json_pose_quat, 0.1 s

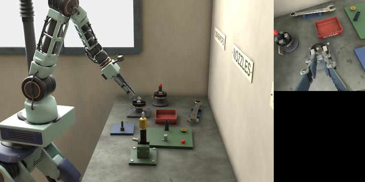R 321 336 113, 61 13 -78, 21 -98 0, 17. Base. Camera 820 -1170 640, -28 91 -31, 96 29 -1
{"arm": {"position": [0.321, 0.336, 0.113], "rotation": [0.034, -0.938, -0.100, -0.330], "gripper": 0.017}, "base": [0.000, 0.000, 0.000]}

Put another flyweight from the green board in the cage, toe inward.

{"arm": {"position": [0.326, 0.337, 0.110], "rotation": [0.034, -0.937, -0.100, -0.332], "gripper": 0.000}}
